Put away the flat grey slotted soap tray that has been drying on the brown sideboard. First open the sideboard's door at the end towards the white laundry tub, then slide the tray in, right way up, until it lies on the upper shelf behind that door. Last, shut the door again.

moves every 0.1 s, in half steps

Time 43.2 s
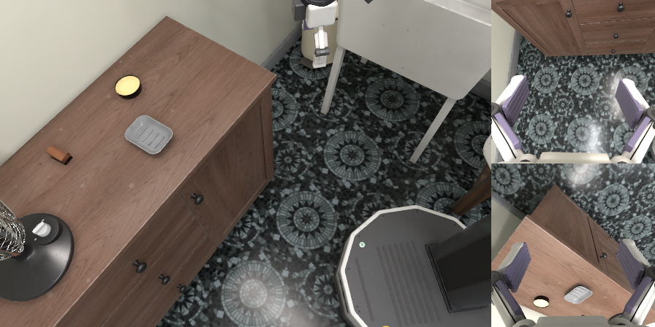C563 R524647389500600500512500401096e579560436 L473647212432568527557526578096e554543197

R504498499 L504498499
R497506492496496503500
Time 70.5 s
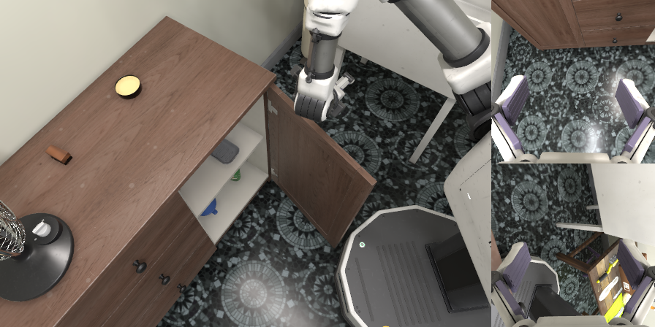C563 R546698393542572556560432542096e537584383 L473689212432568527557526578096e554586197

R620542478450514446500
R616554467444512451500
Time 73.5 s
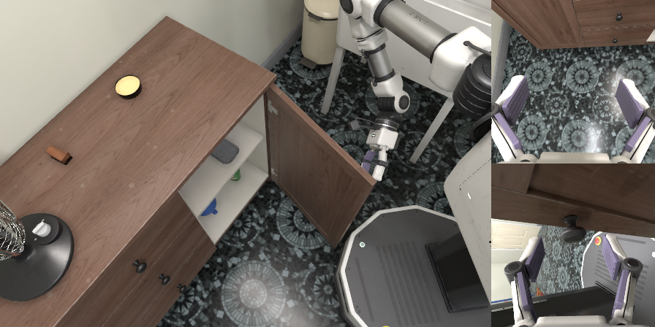C563 R569741354465541416478584550067e560657438 L473689212432569527557526578096e554586197

R490514469498500500485
R489518461500498500500
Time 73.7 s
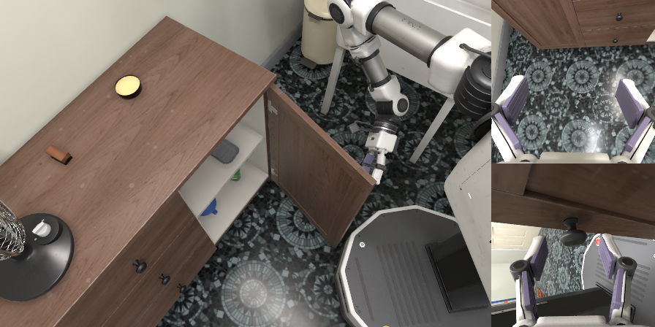C563 R568743351465540415478584549054e550661431 L473689212432568526557527578096e554586197

R490516465
R494508479 L504498499
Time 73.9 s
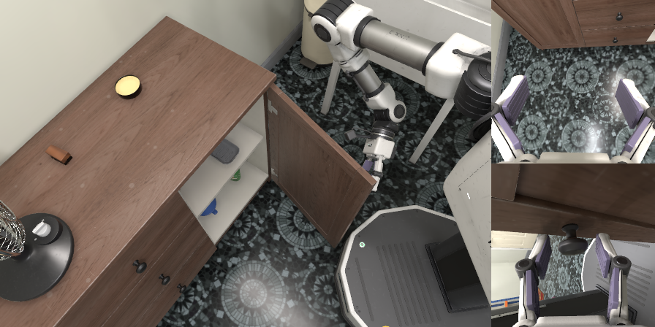C563 R566745347466541415477584549052e542665424 L473689212432569526557526578096e553586197

hold
hold
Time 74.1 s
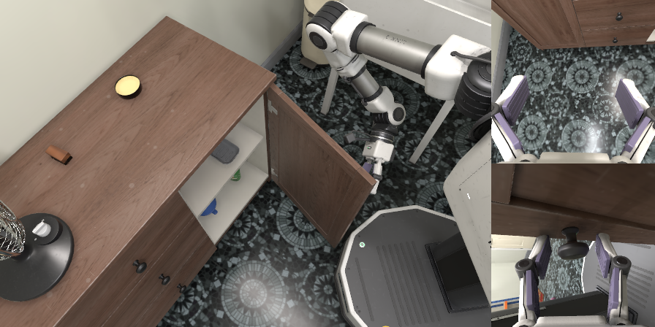C563 R566745346466541415477584549052e540666422 L473689212432569527557526578096e554586197

R502498500500500500460
R502500500500500500460
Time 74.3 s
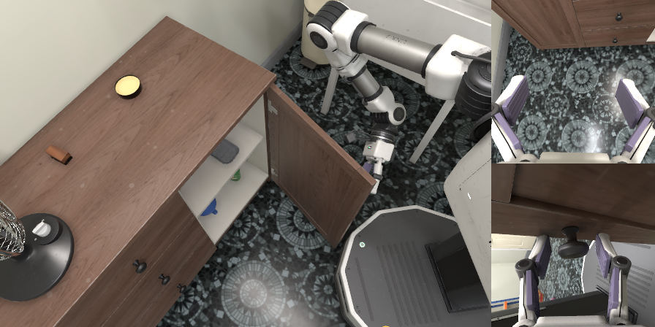C563 R566745347466541415477584549052e540666422 L473689212432568527557527578096e554586197

R502500500500500500460
R502498500500500500461
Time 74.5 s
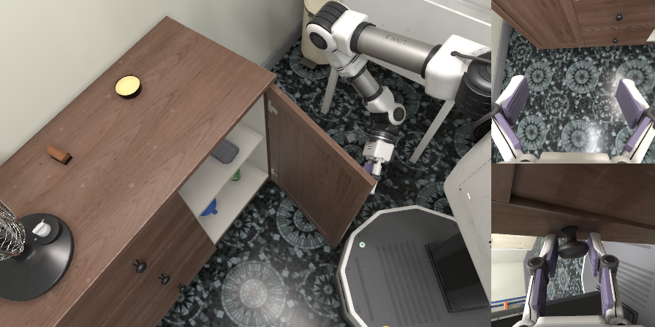C563 R566745347466541415477584549034e540666422 L473689212432569527557526578096e554586197

hold
hold
hold
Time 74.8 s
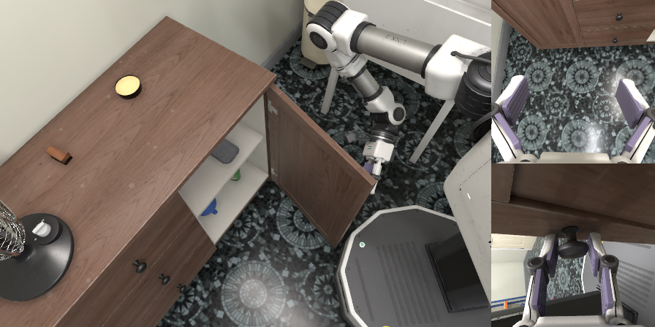C563 R566745347466541415477584549034e540666422 L473689212432569527557526578096e554586197

hold
R490498492500504500500
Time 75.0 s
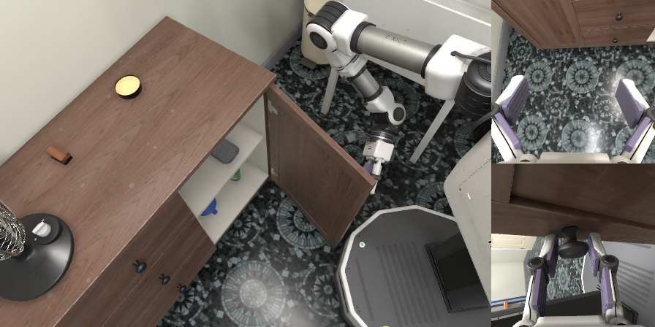C563 R566745346466541415478584549034e540666422 L473689212432569527557526578096e554586197

R476498480500510502500
R459498467502516502500
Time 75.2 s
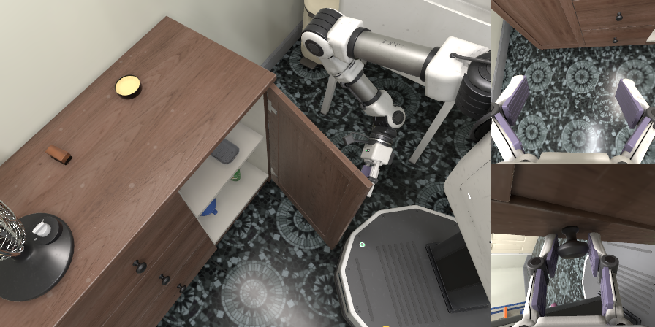C563 R563745344462541417480584550034e537667418 L473689212432569526557527578096e554586197

R446498459502518500500
R428498452502522500500
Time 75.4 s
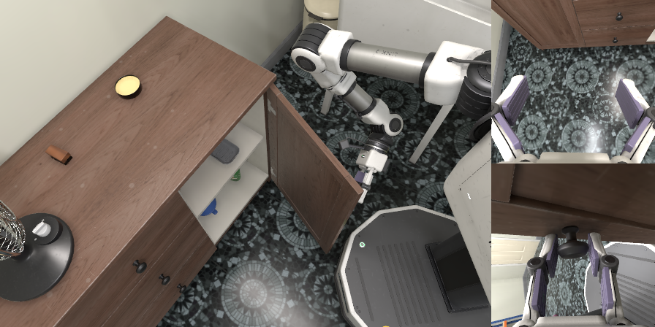C563 R556745339456541420484584552034e530669408 L473689212432569526557526578096e554586197

R416498448502526502500
R405498448504528501500
